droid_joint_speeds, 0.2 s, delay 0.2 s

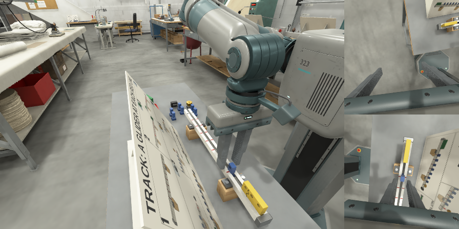R joints 114 -1 -101 95 -67 77 -2, 490 136 82, 0 -1 -100, 100 5 0, 32. L joints 19 125 -2 119 128 -90 22, 348 493 239, 0 0 -100, 0 -100 0, 128. Torso joints 565. Base. Camera 686 381 416, -18 -82 -55, -97 23 -3

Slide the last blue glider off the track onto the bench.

[0.00, -0.01, 0.00, -0.01, 0.00, 0.00, 0.00, 0.75, 0.00, 0.00, -0.01, 0.00, 0.00, 0.00, 0.00, 0.00, 0.000, 0.000, 0.000, 0.00]
